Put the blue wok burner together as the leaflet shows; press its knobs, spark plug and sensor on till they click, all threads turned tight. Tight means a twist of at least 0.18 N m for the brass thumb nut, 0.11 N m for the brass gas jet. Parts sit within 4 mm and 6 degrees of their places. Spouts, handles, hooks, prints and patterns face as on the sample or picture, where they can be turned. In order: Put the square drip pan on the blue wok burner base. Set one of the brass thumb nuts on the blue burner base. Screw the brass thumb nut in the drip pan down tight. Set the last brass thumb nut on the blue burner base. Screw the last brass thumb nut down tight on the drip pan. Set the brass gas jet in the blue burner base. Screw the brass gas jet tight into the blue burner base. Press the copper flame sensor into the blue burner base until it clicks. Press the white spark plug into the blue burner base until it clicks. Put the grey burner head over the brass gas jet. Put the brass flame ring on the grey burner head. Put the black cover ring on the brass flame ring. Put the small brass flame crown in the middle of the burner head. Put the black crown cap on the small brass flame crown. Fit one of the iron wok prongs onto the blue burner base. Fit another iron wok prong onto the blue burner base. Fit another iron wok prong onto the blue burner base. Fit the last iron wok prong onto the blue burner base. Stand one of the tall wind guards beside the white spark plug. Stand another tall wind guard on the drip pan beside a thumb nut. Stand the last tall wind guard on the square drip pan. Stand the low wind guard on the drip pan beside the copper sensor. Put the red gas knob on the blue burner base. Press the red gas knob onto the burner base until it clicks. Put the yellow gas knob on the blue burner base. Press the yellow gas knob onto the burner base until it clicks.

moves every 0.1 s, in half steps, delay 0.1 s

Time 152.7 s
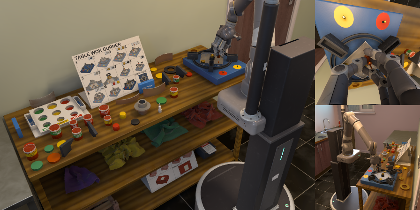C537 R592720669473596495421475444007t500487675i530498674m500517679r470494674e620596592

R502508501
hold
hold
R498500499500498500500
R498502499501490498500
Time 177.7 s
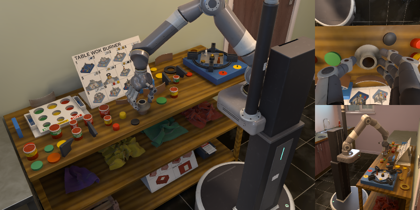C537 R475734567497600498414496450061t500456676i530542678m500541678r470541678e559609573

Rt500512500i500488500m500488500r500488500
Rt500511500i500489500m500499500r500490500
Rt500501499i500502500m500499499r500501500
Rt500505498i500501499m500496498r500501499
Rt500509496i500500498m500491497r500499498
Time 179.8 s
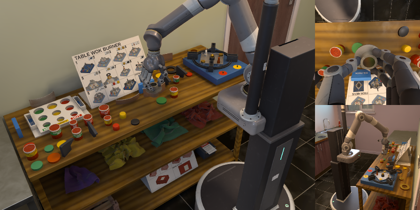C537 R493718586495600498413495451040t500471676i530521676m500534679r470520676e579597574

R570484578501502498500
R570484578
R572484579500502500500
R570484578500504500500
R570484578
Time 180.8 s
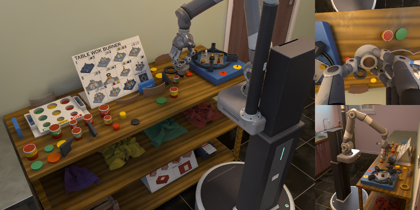C537 R533709628496600498411495454040t500471675i530520676m500534679r470520676e600591573

R570484578500502500500
R572484579500504500500
R572484579
R570484578
R570484578501502498500
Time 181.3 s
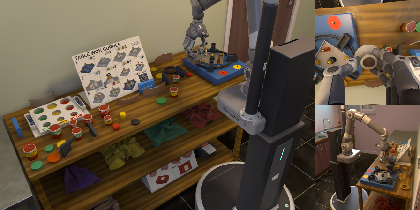C537 R553705649496600498410495456040t500471675i530520676m500534679r470520676e604591578

R570484578
R570486578500502500500
R567486575
R564494570502502499500
R560508564502502499500
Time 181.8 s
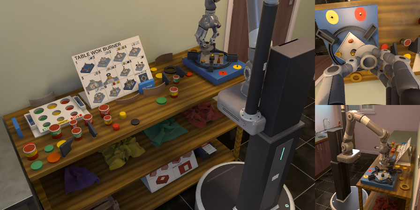C537 R573701671496600497410495457040t500471675i530520676m500534679r470520676e608594587

R546522549
R525534528500502500500
R508530509
hold
R501500498
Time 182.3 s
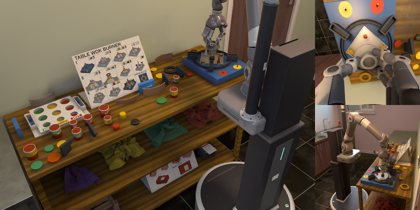C537 R583707681496600497409495459040t500471675i530520676m500534679r470519676e609598596

hold
hold
R500502500
R502506501499500502500
R504508501499500504500t500511497m500480495
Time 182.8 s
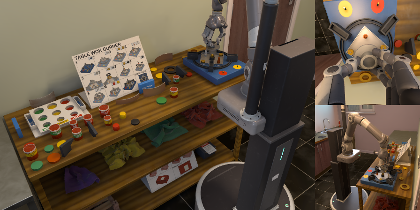C537 R583708681496600498409495459040t500471675i530520676m500534679r470519676e609598596

R502508501
R502508501499500502500
R500508500
R500510500
R500510500
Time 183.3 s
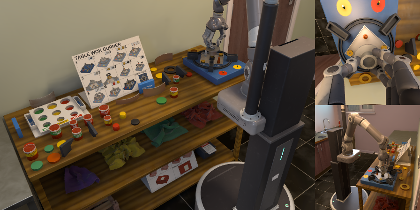C537 R583711682494600497409493459040t500470676i530520676m500534679r470519676e610599597

R500508500
R500508500
R500508500
R500510500
R500510500
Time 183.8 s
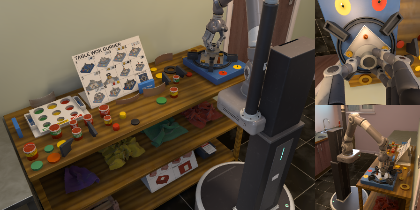C537 R583713682494600497409493459040t500470676i530520676m500534679r470519676e610600598

R501510498
R501508498
R500508500
R500508500
R500510500
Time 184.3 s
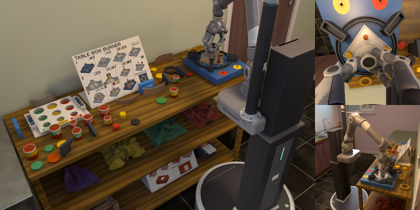C537 R583716682494600497409493459040t500470676i530520676m500534679r470519676e610600600

R500510500
R500508500
R500508500
R500508500
R500506500
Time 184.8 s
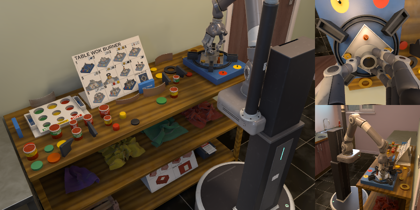C537 R583719682494600497409493459040t500470676i530520676m500534679r470519676e610601601

hold
R501502498
hold
R500502500
Rt500505499m500490498
Rt500500499m500499500
Rt500498500i500502500m500501500r500502500
Rt500497500i500503500m500502500r500503500
Rt500496500i500505500m500503499r500505500
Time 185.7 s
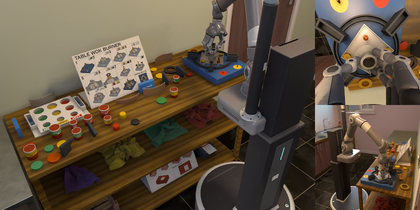C537 R583720682494600497409493459042t500470675i530520676m500535680r470520676e609601601

Rt500491500i500512501m500507499r500512501
Rt500486501i500515502m500508499r500516502
Rt500486500i500513501m500504499
R500492500t500489500i500508501m500499499r500509501
R500476500t500498500
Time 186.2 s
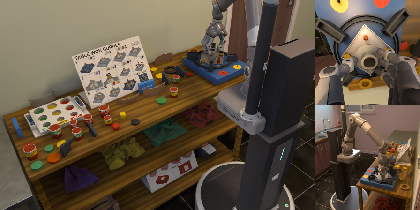C537 R583720682494600497409493459061t500458676i530535678m500543679r470535678e609601601

R500466500t500503500i500502500
R500466500
R500474500i500501500m500499500r500501500
R500488500
hold
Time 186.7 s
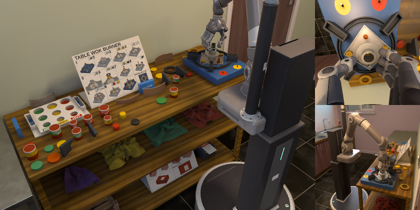C537 R583713682494600497409493459060t500457676i530539678m500540678r470539678e610599598

hold
R490502520498502499500t500496500i500505500m500504500r500505500
R478502544499506498500t500487500i500514500m500513500r500513500
R464506570501510496500t500479500i500521500m500521500r500521500
R455506587501512496500i500518500r500518500e462552564
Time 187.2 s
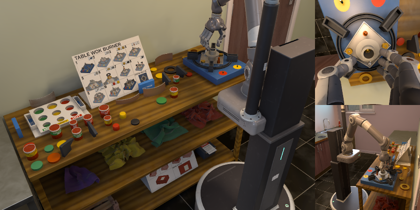C537 R582713684494600497409493460062t500456676i530541678m500541678r470541678e608602602

R450506594501514496500
R449506597503514497500
R455506591503512497500
R458506583503512497500
R462510576503512497500
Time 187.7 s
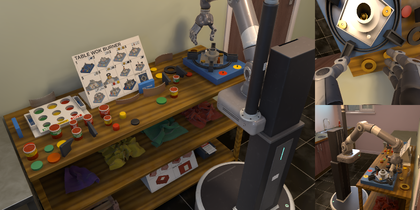C537 R569714711498600497404497472100t500437676i530561678m500561678r470561678e598620621

R467516567502508499500
R471520560502508499500
R475534553504508499500
R476554545504506499500
R485566529
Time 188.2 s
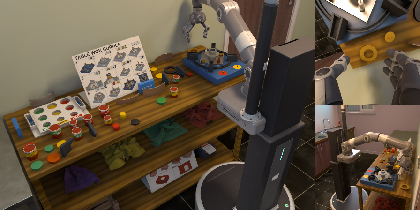C537 R560720729500600499402500481101t500437676i530561678m500561678r470561678e590646636

R496570513
R501560504
R500550500
R499530502
R500510500
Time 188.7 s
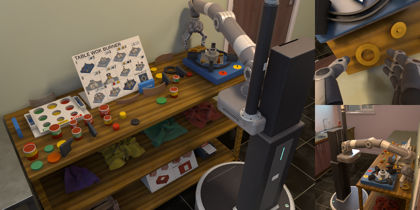C537 R558737733500600500402500482101t500437676i530561678m500561678r470561678e588658640

hold
hold
R501514502500502500500
R502530501
R502534501
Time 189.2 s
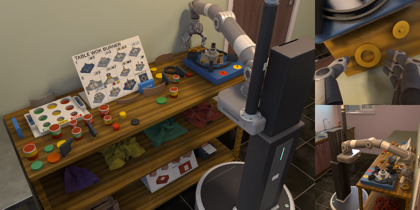C537 R558739733500600500402500483101t500437676i530561678m500561678r470561678e588659640

R500526500
R500514500
hold
hold
hold
hold
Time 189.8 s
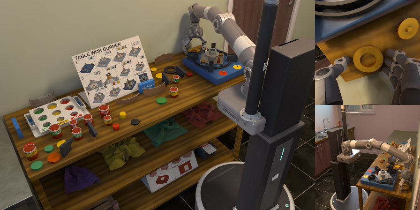C537 R559745733500600500401500483101t500437676i530561678m500561678r470561678e588661640

Rt500511500i500491500m500491500r500492500
Rt500514500i500487500m500488500r500488500
Rt500513500m500488500r500488500
Rt500507500i500495500m500499500r500495500
Rt500492500i500496500m500501500r500495500
Rt500497500i500499500m500497500r500499500
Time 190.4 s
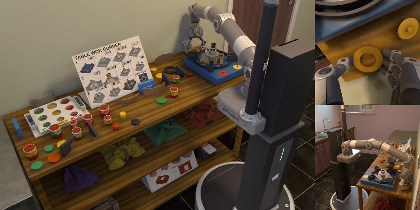C537 R559745733500600500401500483084t500447676i530549678m500554678r470550678e588660640

Rt500502500i500496500m500493500r500497500
Rt500509500i500495500m500492500r500496500
Ri500496500
Rt500512499i500493499m500490499r500493499
Ri500493499m500488499r500493499
Rm500487499
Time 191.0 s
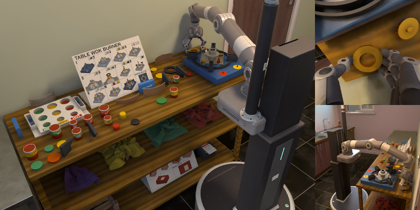C537 R559745733500600500401500483082t500447676i530543678m500552678r470544678e588660640

Rt500512499m500487499
Ri500495500
hold
R500488500
R500468500
R500442500
R501422498
R505414491
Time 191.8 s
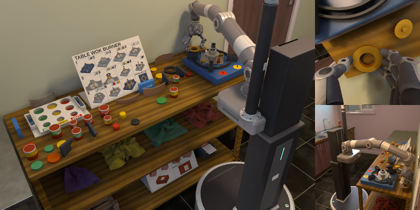C537 R559739733500600500401500483081t500447676i530542678m500552678r470542678e588658640

R511414476
R521426460500502500500
R527442446500504500500
R530456436498504499500
R533462426498504499500
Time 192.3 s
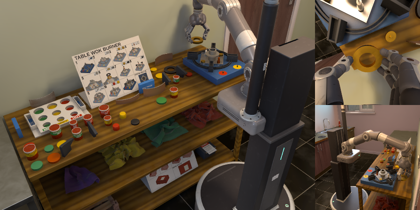C537 R563719725500600501401500484081t500447676i530542678m500552678r470542678e592636631

R538466417498504499500
R544468411498504499500
R544468411498504499500
R544470411498506499500
R542472410
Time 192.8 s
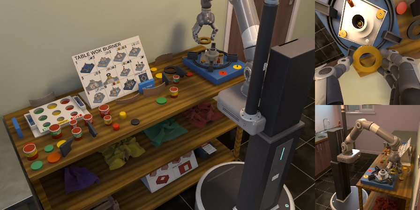C537 R573710703500600500401500488081t500447676i530542678m500552678r470542678e599611612

R540484416498504499500
R537500426498504499500
R525518451
R511530476498502499500
R502524492
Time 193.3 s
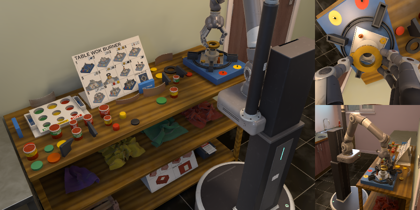C537 R582708682500600501400500492081t500447676i530542678m500552678r470542678e605598595

hold
hold
hold
hold
R498502501496500499500
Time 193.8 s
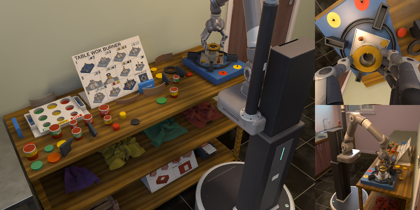C537 R583711681500600500400500492081t500447676i530542678m500552678r470542678e605599595

R496504501494500498500
R496508501
R498508499
R501508498
R500508500
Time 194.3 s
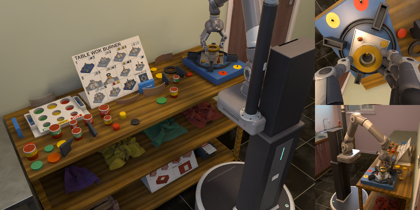C537 R582713681501600497400500492081t500447676i530542678m500552678r470542678e605600598

R500508500
R500508500
R502508501
R502508501
R500508500
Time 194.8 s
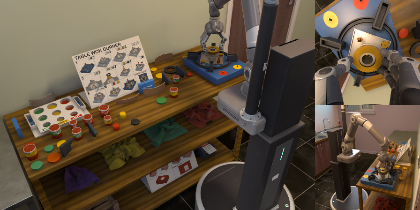C537 R582716681501600497400500492081t500447676i530542678m500552678r470542678e604601599

R500508500
R500508500
R501508498
R501508498
R500508500
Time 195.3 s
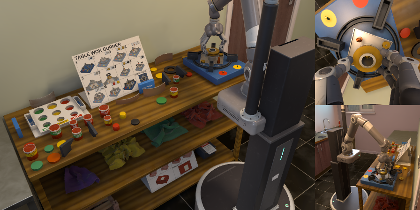C537 R582719681501600497400500492081t500447676i530542678m500552678r470542678e604601600

R500504500
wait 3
Rt500507500i500497500m500493500r500498500
Rt500501500i500499500m500499500r500499500
Rt500499500i500501500m500501500r500501500
Rt500497500i500503500m500503500r500503500
Rt500496500i500504500m500504500r500505500
Rt500493500i500511500m500507500r500512500
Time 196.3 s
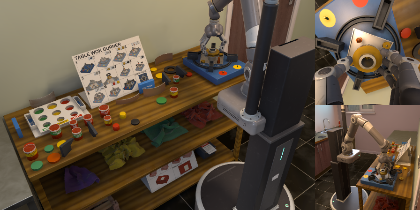C537 R582720681501600497400500492085t500445676i530544678m500553678r470543678e604602600

Rt500490500i500516500m500508500r500516500
R500498500t500495500m500505500
R500490500m500502500
R500480500
R500476500
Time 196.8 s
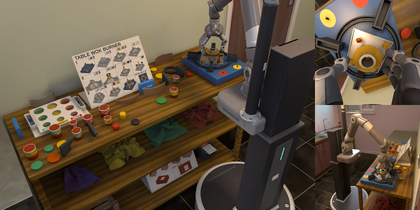C537 R582719681501600497400500492100t500437676i530560678m500561678r470560678e604601600

R500478500
R500488500
hold
R500500500
hold
R500496500t500506500i500496500m500496500r500495501
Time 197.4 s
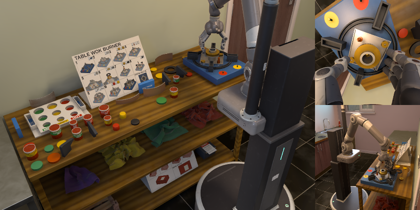C537 R582715681501600497400500492100t500437676i530560678m500561678r470560678e604600598

R496478499t500514500i500488500m500488500r500487501
R488460498i500488500
R458458493t500498500i500501500m500501500r500501500
R428470490500502500500t500500499i500501500m500501500r500501500
R405494488t500501500i500496500m500496500r500497500
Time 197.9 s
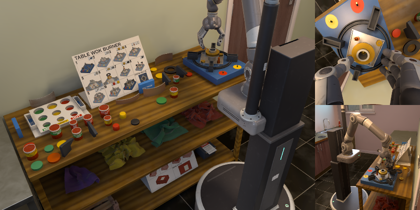C537 R576708680500600498400500493084t500446676i530552678m500553678r470552679e604599596

R400516486500504500500t500503500i500495500m500495500r500495500
R398528485502504501500t500505500i500495500m500495500r500495500
R398530485t500503500i500499500m500499500r500499500
R398530485501502502500t500508499i500497499m500497499r500497499
R398532485501504502500t500501500i500499500m500499500r500499500
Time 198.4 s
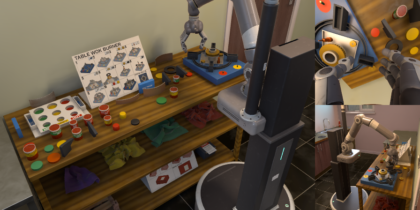C537 R548713677501600498400500495076t500449676i530548678m500549678r470548679e594603599

R400532486t500506500i500496500m500496500r500496500
R402532487502502501500t500499500i500500501m500499500r500501500
R412540488501504502500r500501500
R426548490i500501500
R445558494
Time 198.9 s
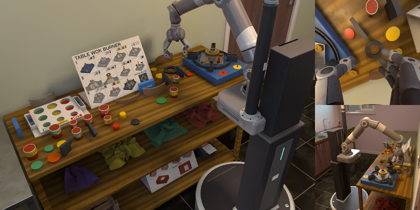C537 R522723674500600499400500499071t500452676i530547679m500546678r470547678e580612604

R464564495502500501500t500499500
R480558496
R494546498
R502526501501500502500
hold
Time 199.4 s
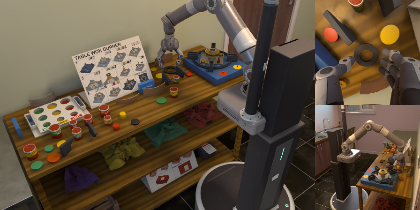C537 R514738673500600499400500499072t500451676i530547678m500547678r470547678e572620609

hold
hold
R501512502
R503526505502502501500
R501530504
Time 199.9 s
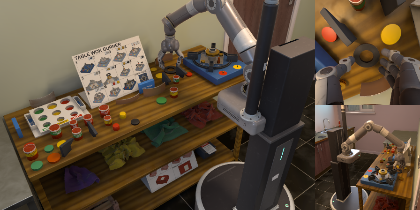C537 R515740673499600500400499499072t500451676i530547678m500547678r470547678e572621610

R499524502
R500512500
R502504501
hold
hold
Rt500504500i500496500m500496500r500496500
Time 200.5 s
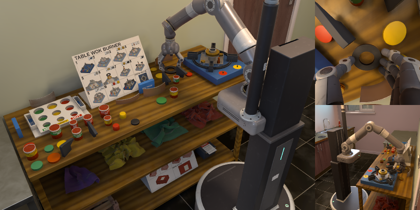C537 R515744674499600500400499500072t500451676i530547678m500547678r470547678e571623611

Rt500512500i500488500m500488500r500488500
Ri500488500
Rt500512500i500489500m500494500r500489500
Rt500506499i500500499m500496499r500500499
Rt500514497i500497499m500492499r500498499
